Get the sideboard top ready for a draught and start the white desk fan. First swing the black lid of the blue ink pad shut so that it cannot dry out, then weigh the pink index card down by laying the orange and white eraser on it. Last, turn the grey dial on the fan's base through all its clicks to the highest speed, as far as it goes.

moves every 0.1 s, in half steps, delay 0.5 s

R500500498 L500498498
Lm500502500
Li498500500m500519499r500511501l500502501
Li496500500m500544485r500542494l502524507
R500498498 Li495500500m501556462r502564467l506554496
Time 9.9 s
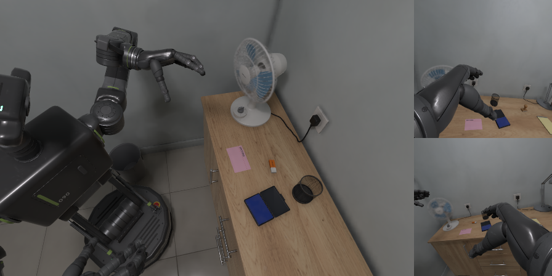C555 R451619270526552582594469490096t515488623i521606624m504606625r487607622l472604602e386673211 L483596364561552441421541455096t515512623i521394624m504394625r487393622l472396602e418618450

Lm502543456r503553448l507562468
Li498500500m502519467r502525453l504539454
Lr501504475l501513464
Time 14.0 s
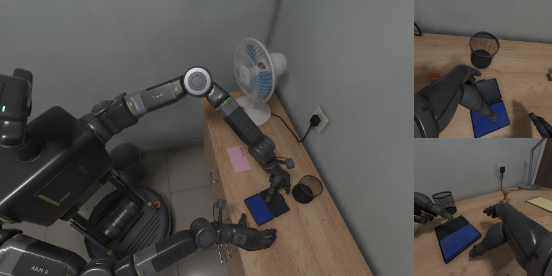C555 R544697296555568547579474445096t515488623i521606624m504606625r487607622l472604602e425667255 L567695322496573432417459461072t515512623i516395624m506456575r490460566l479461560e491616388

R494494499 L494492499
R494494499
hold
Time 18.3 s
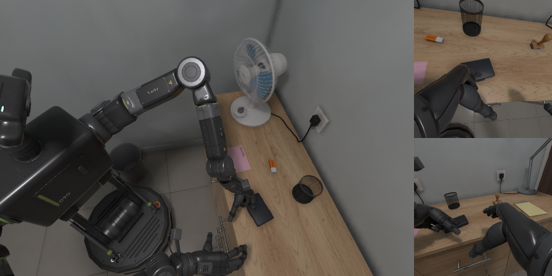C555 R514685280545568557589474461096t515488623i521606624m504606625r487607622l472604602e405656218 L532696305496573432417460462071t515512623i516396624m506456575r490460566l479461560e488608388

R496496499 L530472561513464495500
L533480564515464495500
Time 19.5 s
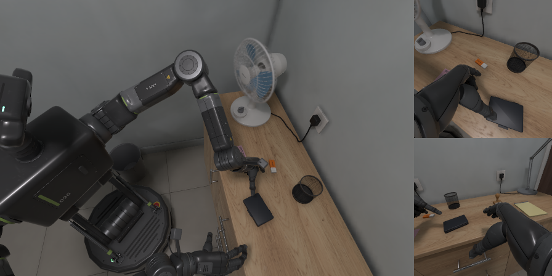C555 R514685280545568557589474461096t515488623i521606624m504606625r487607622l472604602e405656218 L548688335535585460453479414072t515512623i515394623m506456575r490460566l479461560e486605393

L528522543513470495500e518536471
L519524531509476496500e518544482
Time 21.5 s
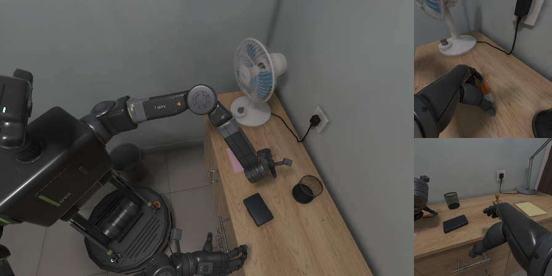C555 R514685280545568557589474461096t515488623i521606624m504606625r487607622l472604602e405656217 L570704358551586500500501400053t515502625i515412625m506456575r490460566l479461560e495622376

Lt500494500i501511499m500500497r500500497l501500497
Lt500492500i501514498
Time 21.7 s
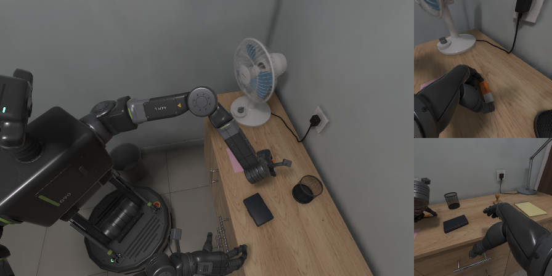C555 R514685280545568557589474461096t515488623i521606624m504606625r487607622l472604602e405656217 L570706359551586500500500400045t515496625i515417625m506456575r490460566l479461560e495623375

Lt500490500i500512499m500500497r500500497
L496494499t501487500i501512499m500500497r500500497l501500497
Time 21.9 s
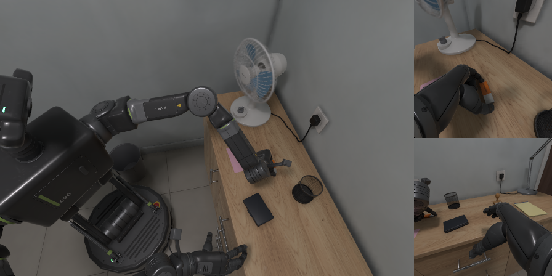C555 R514685280545568557589474461096t515488623i521606624m504606625r487607622l472604602e405656217 L570705359551586500500500400042t515494624i515418625m506456575r490460566l479461560e495623375

L492478502500506500500m500500497
L483460506500514500500m500500497r500500497
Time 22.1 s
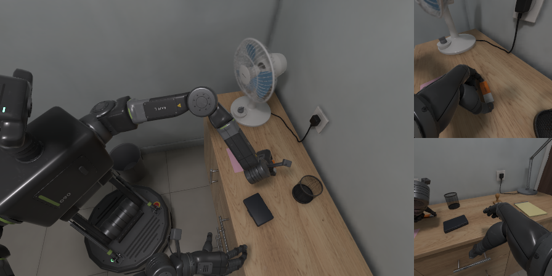C555 R514685280545568557589474461096t515488623i521606624m504606625r487607622l472604602e405656217 L570706358551586500500500400040t515492624i515418625m506456575r490460566l478461560e495623375

L464448514500520498500m500500497r500500497l500500498
L443448521500524500500
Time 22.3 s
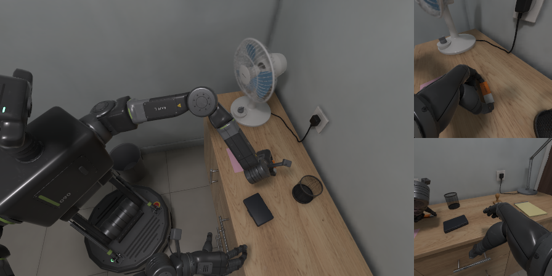C555 R514685280545568557589474461096t515488623i521606624m504606625r487607622l472604602e405656217 L570706359551586500500500400040t515493624i515421625m506456572r490460564l479461558e495623375

L428460526500528500500t500487499m500500497r500499497l500500498
L422474528500528500500
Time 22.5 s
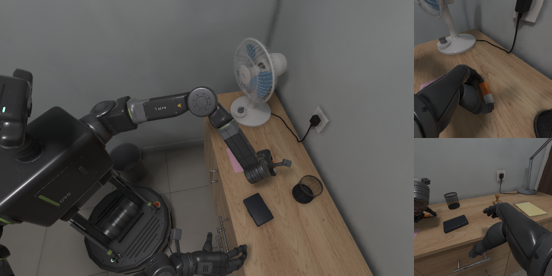C555 R514685280545568557589474461096t515488623i521606624m504606625r487607622l472604602e405656217 L570706359551586500500500400040t515493624i515421625m506456571r490460562l479461557e495623375

L421488530500526500500m500500497l500499498
L418496528500526500500e461516601
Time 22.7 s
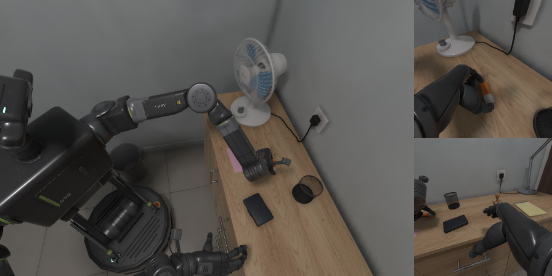C555 R514685280545568557589474461096t515488623i521606624m504606625r487607622l472604602e405656217 L569702359551586498495500400040t516493625i515421625m506456569r490460561l479461555e494619379

L420508528500528500500t501488500m500499498r499499499l500499499e458544608
L424518527500528500500e456562604
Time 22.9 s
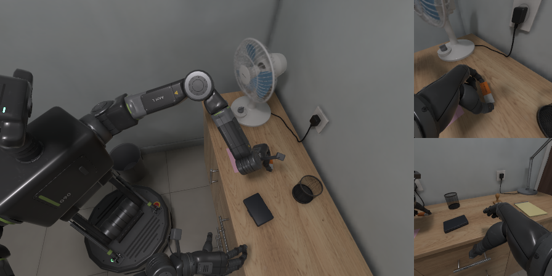C555 R514685280545568557589474461096t515488623i521606624m504606625r487607622l472604602e405656217 L564697361551586494487500401040t516493625i515421625m506456567r490461559l479461554e491614387

R498498500 L441526519500524500500e461566582
L461530511500518500500r500498499l500499499e473552553
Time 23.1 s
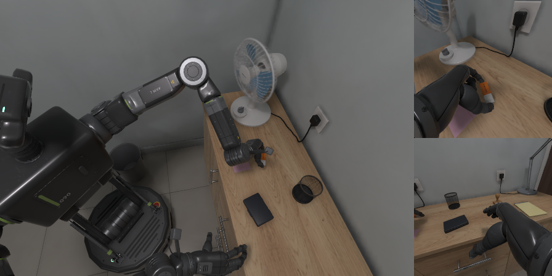C555 R514684280545568557589474461096t515488623i521606624m504606625r487607622l472604602e405656217 L558695363550586489479500402039t515493624i515421625m506456566r490460558l479461553e487611397

L480522504
L490508502500504500500
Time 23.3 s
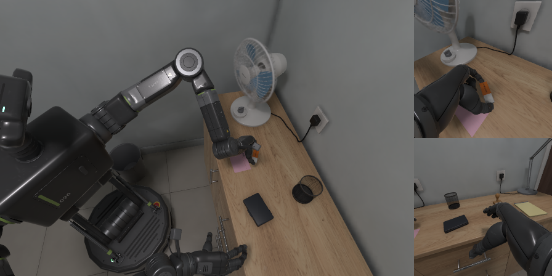C555 R514685280545568557589474461096t515488623i521606624m504606625r487607622l472604602e405656217 L548694366549586484468500405039t515493624i515421625m506456564r490460557l479460552e483612407

L496500501
hold
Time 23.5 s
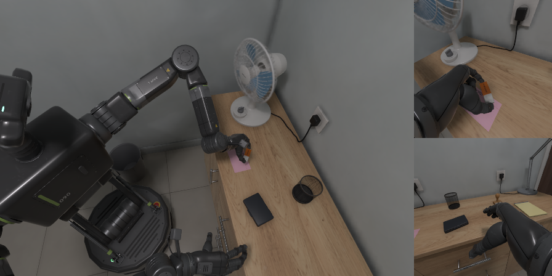C555 R514685280545568557589474461096t515488623i521606624m504606625r487607622l472604602e405656217 L540696369547586479458500409040t515493624i515421625m506455563r490459557l478460552e478618418

hold
hold
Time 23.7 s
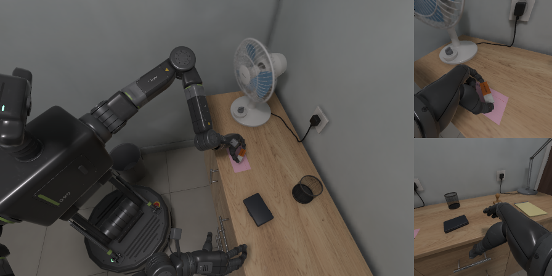C555 R514685280545568557589474461096t515488623i521606624m504606625r487607622l472604602e405656218 L535699370545586475452500412040t515493625i515421625m506455563r490459556l478459551e475624424

hold
hold
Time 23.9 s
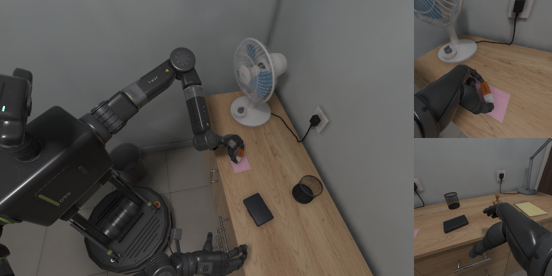C555 R514685280545568557589474461096t515488623i521606624m504606625r487607622l472604602e405656217 L534700370545586475451500413040t515493625i515421625m506455563r490457556l478459551e475625425

hold
L498510500
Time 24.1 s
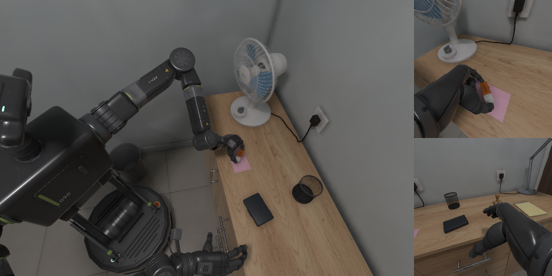C555 R514685280545568557589474461096t515488623i521606624m504606625r487607622l472604602e405656217 L534701370545586475450500413040t515493625i515421625m506455563r490457556l478459551e474625425

L498522500
L498522500
L498514500t500491500i500509499
L498506500t500497500i500503500
L496502501t500501500i500499500
